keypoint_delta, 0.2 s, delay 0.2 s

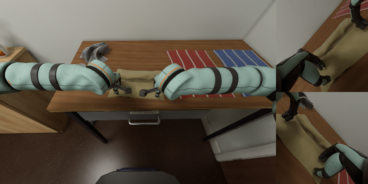R 81 380 280, 0 100 2, 3 -1 100, 27, tips 13 19 104, 18 59 105, 3 59 105. L -89 380 294, 0 100 2, -3 2 -100, 27, tips 13 -20 104, 18 -59 105, 3 -59 105. Base. Head 0 39. Camera 524, 0 81 59, 100 0 0

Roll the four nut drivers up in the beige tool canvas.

R500503500500500496500500505t500500500i500500500m500500500 L500502500500500505500500496t500500500i500499500m500500500 B500500500
